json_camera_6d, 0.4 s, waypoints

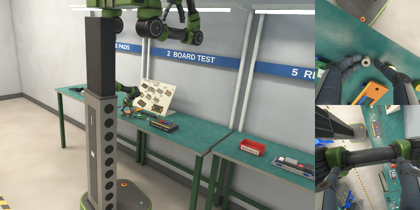R 97 -513 1388, -6 95 32, 79 -15 60, 126, tips 0 -75 146, 12 74 147, -12 74 147. L -266 91 2038, -6 95 32, -96 -14 25, 28, tips 0 23 145, 12 -22 147, -12 -22 147. Base. Camera 1572, 6 -95 -32
{"right": {"position": [0.097, -0.513, 1.388], "rotation": [-0.615, -0.288, 0.734, 0.786, -0.149, 0.600], "gripper": 0.126, "thumb": [0.000, -0.075, 0.146], "index": [0.012, 0.074, 0.147], "middle": [-0.012, 0.074, 0.147]}, "left": {"position": [-0.266, 0.091, 2.038], "rotation": [-0.284, 0.291, -0.913, -0.957, -0.144, 0.252], "gripper": 0.028, "thumb": [0.000, 0.023, 0.145], "index": [0.012, -0.022, 0.147], "middle": [-0.012, -0.022, 0.147]}, "base": [0.000, 0.000, 0.000]}

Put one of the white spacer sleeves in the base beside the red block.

{"right": {"position": [0.097, -0.513, 1.388], "rotation": [-0.615, -0.288, 0.734, 0.786, -0.150, 0.599], "gripper": 0.126, "thumb": [0.000, -0.075, 0.146], "index": [0.012, 0.074, 0.147], "middle": [-0.012, 0.074, 0.147]}, "left": {"position": [-0.267, 0.092, 2.038], "rotation": [-0.285, 0.291, -0.913, -0.957, -0.144, 0.252], "gripper": 0.008, "thumb": [0.000, 0.014, 0.145], "index": [0.012, -0.013, 0.147], "middle": [-0.012, -0.013, 0.147]}, "base": [0.000, 0.000, 0.000]}
